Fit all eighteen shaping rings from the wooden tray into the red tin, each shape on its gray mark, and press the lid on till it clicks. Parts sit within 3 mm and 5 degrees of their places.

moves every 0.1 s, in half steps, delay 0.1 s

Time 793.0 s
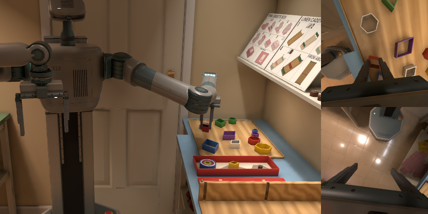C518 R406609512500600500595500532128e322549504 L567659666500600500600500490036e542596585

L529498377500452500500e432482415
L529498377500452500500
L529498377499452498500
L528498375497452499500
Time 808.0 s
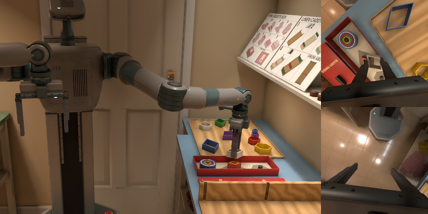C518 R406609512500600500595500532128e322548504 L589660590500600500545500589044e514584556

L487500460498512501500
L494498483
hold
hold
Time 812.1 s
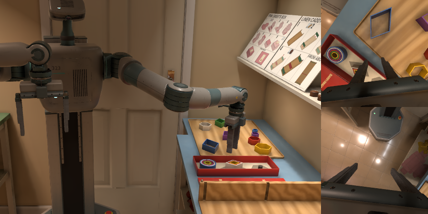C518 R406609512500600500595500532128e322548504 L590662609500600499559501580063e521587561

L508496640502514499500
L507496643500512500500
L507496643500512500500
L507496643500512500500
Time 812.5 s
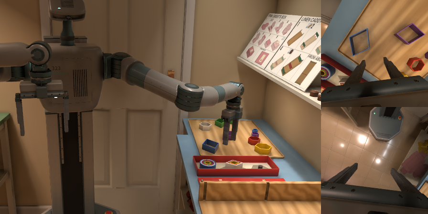C518 R406609512500600500595500532128e322549504 L592662633500600500566500575069e533589572

L508498640502514499500
L507498641502514499500e561516596
L507496641502512499500e555518598
L507496641502512499500
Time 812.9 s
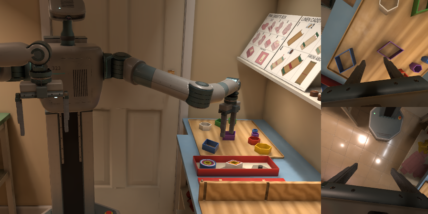C518 R406609512500600500595500532128e321549504 L593662657500600500572500570069e545591588

L508496640500512500500
L507496643499514498500
L507496643499514498500
L507496643501514497500
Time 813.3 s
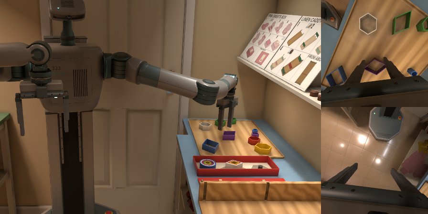C518 R406609512500600500595500532128e321549504 L595662681499600500577501564069e554592607

L507498641502512499500e530500623
L508498639502512499500e524498625
L507498628501512497500e517494616
L505498612501510497500e510490602
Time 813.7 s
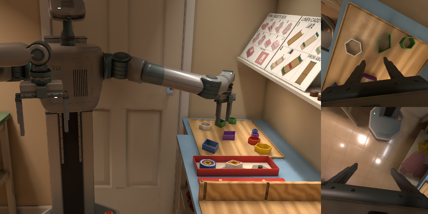C518 R406609512500600500595500532128e321549504 L596662704499600500581501558069e560591629

L503498579e505494572
L501498548501504497500
hold
L499496509
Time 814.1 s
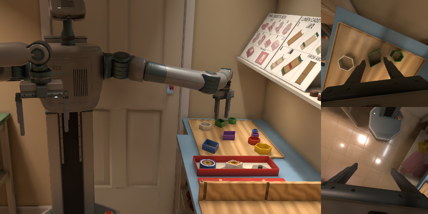C518 R406609513500600500595500532128e321549504 L597662720500600500584500554069e561590643

L499496504500500500500
hold
hold
hold
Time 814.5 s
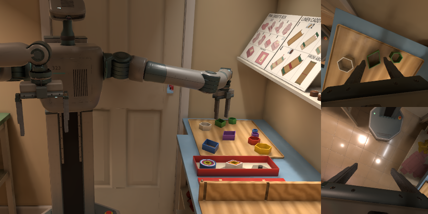C518 R406609512500600500595500532128e321549504 L598662721500600500584500554069e561589645

L496504499
L496512499
L496528499
L496538501
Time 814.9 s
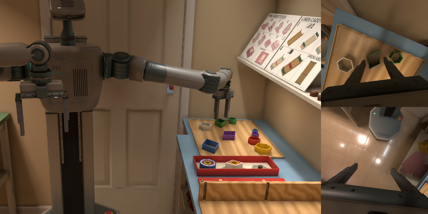C518 R406609512500600500595500532128e321549504 L597663721500600500584500554069e561590645

L498536501
L498526501
L498514501
hold
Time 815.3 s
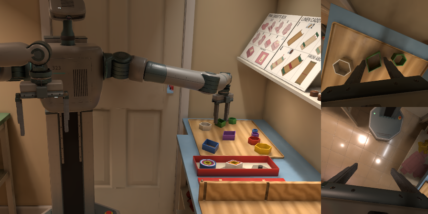C518 R406609512500600500595500532128e321549504 L597669721500600500584500554069e561591645

hold
L498498501500500500479
hold
hold
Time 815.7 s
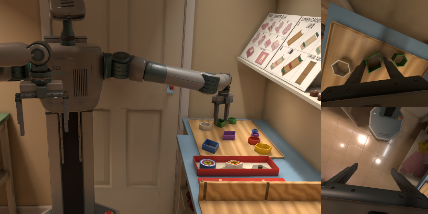C518 R406609512500600500595500532128e321549504 L597670721500600500584500554055e561591645

hold
hold
L496498501500500500493
L496498501500500500504
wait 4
L499484503
L498468501
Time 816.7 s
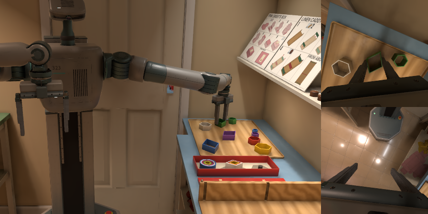C518 R406609512500600500595500532128e321549504 L597670721500600500584500554053e561591645

L497448499
L497438491500504500500
L494448464500512500500
L493468435500520500500
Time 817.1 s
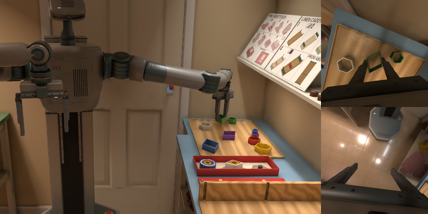C518 R406609512500600500595500532128e321549504 L597662720500600501585500553053e561589644

L492486399498530501500e489518404
L489494377498536501500e481526384
L489498365498540501500
L488498361500542500500
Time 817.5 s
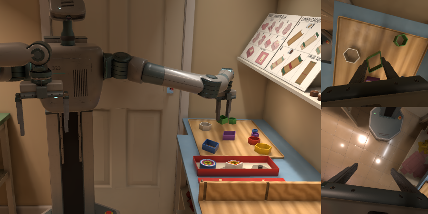C518 R406609512500600500595500532128e321549504 L596660703500600501593499537053e560591629

L488498361500544500500
L486498361498544501500
L486498361498542501500e452512385
L488498361499542503500e447512391
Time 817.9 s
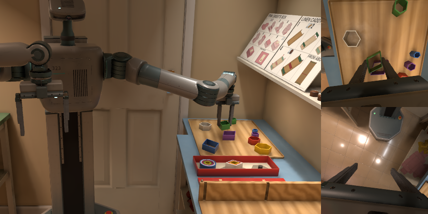C518 R406609512500600500595500532128e321549504 L594660679501600501599499513053e554594608

L488498361501542502500e441512393
L488498361500544500500e436510397
L488498361500544500500
L486498361498542501500
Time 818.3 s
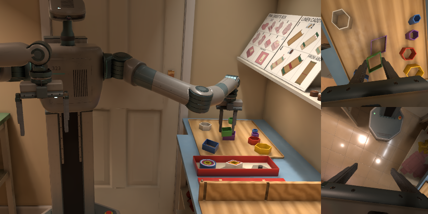C518 R406609512500600500595500532128e321549504 L593660655500600501599500487053e544596589

L488498361498542501500
L488498361498542501500
L488498361500542500500
L488496361500542500500
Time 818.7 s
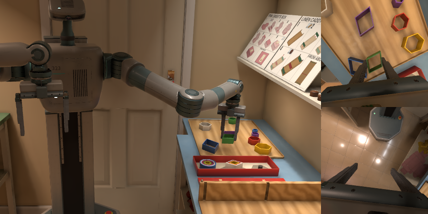C518 R406609512500600500595500532128e322549504 L591660632500600501593500463053e532596574

L485496360500542500500
L485498360498544501500e428502442
L488500361498544501500
L489500365498542501500
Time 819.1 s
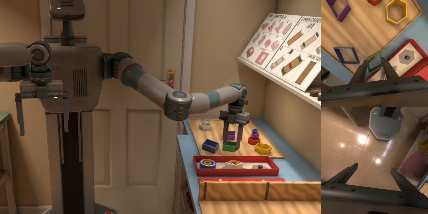C518 R406609512500600500595500532128e322549504 L589660608500600501581500441053e520595562

L488502375498538501500
L490502392499532498500
L491502423499524498500
L494500451499516498500
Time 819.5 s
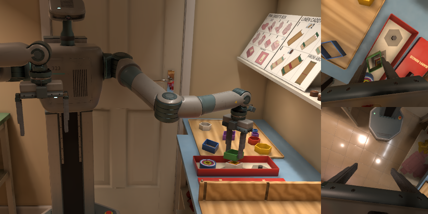C518 R406609512500600500595500532128e322549504 L588660587500600501566500425053e510595555

hold
L497498492
L497498499498500501500
L498498501
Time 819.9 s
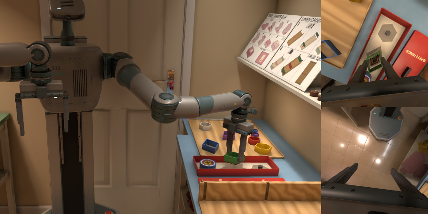C518 R406609512500600500595500532128e322549504 L588661582501600501562500422053e507595553

hold
hold
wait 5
L499502503
L498508501
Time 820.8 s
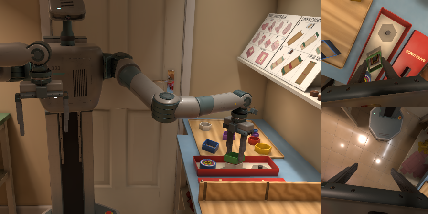C518 R406609512500600500595500532128e322549504 L588661582500600500562500422053e508595554

L498516501
L498524501
L499534503
L499538503
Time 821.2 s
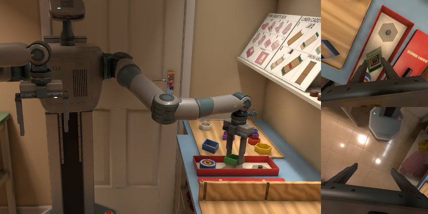C518 R406609512500600500595500532128e322549504 L588664582500600500563500422053e508596554

L498534501
L498526501
L498514501
hold
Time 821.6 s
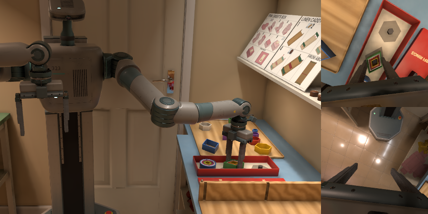C518 R406609512500600500595500532128e322549504 L588670582500600500562500422053e507600555

hold
L498500501500500500510
L498500501500500500507
hold
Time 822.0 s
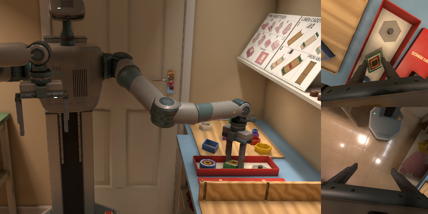C518 R406609512500600500595500532128e322549504 L588670582500600500562500422064e507600555

hold
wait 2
L499484503
L499470503
L499454504500498500500
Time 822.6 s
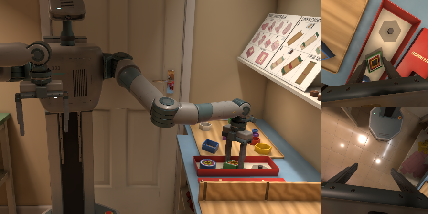C518 R406609512500600500595500532128e322549504 L588670582500600500562500422060e507600555

L499448511
L504460537500492500500
L507476565500488500500
L514492599500480500500
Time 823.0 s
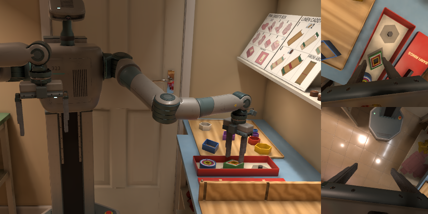C518 R406609512500600500595500532128e322549504 L588663586500600500564500424060e508596554

L517496621500476500500e556514541
L519498635500472500500
L519498639500472500518
L519498639500472500500
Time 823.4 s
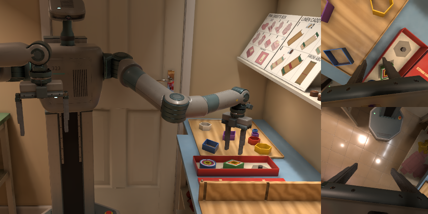C518 R406609512500600500595500532128e322549504 L591662605500600500575500433060e517597560

L517496640500472500500
L517496640502472499500
L517496642502472499500
L519496641502472499500
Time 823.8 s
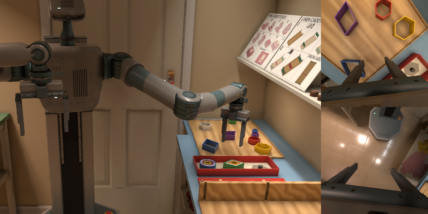C518 R406609512500600500595500532128e322549504 L594662629500600500585500447078e530597571

L519496639500472500500e570506591
L519498639500472500500
L518500637500474500500
L517500627502476499500
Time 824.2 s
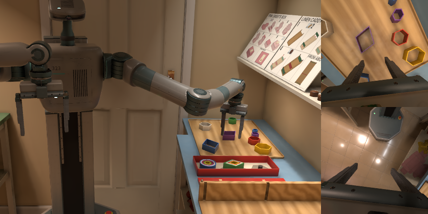C518 R406609512500600500595500532128e321549504 L598662652500600500592500461078e542598586

L513498609501478497500
L509498577501484497500
L505496547
L501498521500496500500
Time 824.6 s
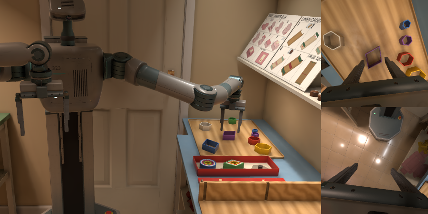C518 R406609513500600500595500532128e321549504 L600663670500600500596500472078e550597601

hold
hold
L499496503
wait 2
L498504501
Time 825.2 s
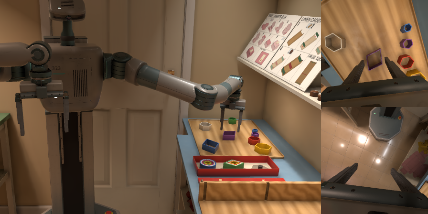C518 R406609512500600500595500532128e321549504 L601663671500600500596500473078e551597603

L498512501
L496526501
L497536503
L498534501
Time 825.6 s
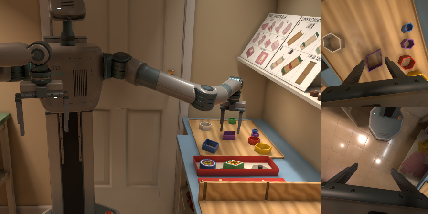C518 R406609512500600500595500532128e321549504 L601665671500600500596500473078e551598603

L498526501
hold
hold
hold
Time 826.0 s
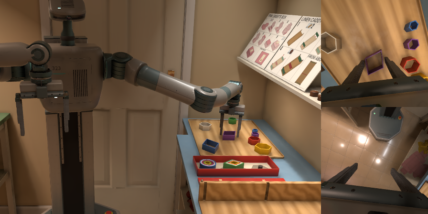C518 R406609512500600500595500532128e321549504 L601670671500600500596500473078e550600603

L498498501499500498478
hold
hold
L498498501500500500500
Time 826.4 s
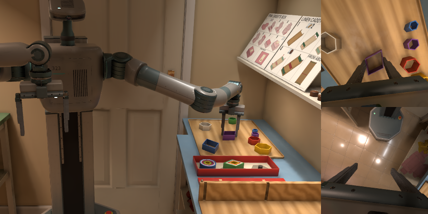C518 R406609512500600500595500532128e321549504 L601670671501600500596499473062e550600603

hold
L498498501500500500492
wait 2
L498484501e499500498
L498468501e499498496
L497448499e503484497
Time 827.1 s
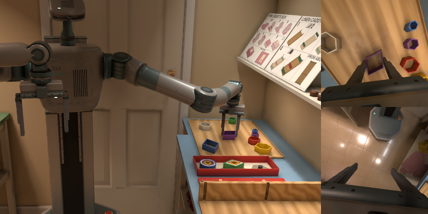C518 R406609512500600500595500532128e321549504 L601669671500600500596500473062e550600603

L496438493500502500500e500476487
L491448467500508500500e492480471
L488466437500514500500e475492445
L483484403500520500500
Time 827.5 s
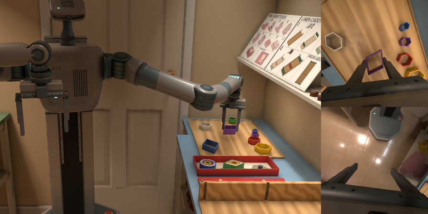C518 R406609513500600500595500532128e321549504 L600661668501600500596499471062e550597601

L480492382500524500500
L479498368500526500500
L478498364500528500500
L476498365498528501500
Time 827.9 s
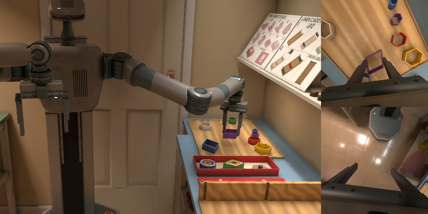C518 R406609512500600500595500532128e321549504 L597660648501600501591499458062e542597587

L478498364498528501500e428502416
L478498364498528501500e429506425
L478498362500528500500e425504426
L476498363500528500500
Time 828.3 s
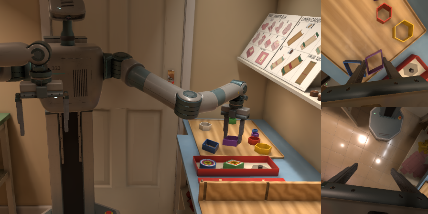C518 R406609512500600500595500532128e322549504 L594660625501600500583500444062e531597572

L476496363500528500500
L476498363500528500500
L479500366498526501500
L480502376498524501500
